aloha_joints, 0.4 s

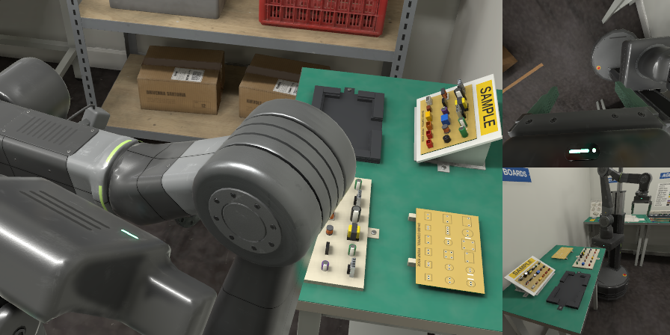R joints -96 3 95 0 82 96, 90 326 259, 0 0 -100, 0 -100 0, 110. Torso joints 381. Base. Camera -256 -228 960, 59 42 -69, 59 -81 1
[-1.677, 0.053, 1.666, -0.001, 1.423, 1.677, 1.00, 0.381, 0.000, 0.000, 0.000]

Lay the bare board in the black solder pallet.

[-1.677, 0.054, 1.665, 0.000, 1.423, 1.677, 1.00, 0.381, -0.012, 0.071, -0.182]
